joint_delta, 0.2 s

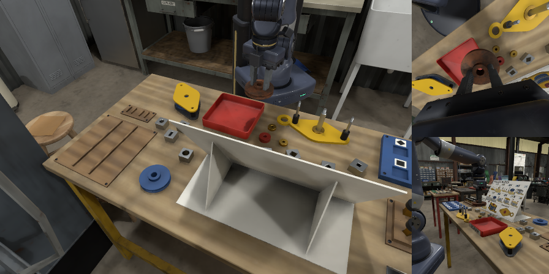R joints 42 12 89 0 78 21, 338 -252 159, 0 -1 -100, 89 45 0, 35. Torso joints 380. Camera 916 -630 607, -67 22 -70, 36 93 -6

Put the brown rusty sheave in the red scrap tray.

R580520509498473404465
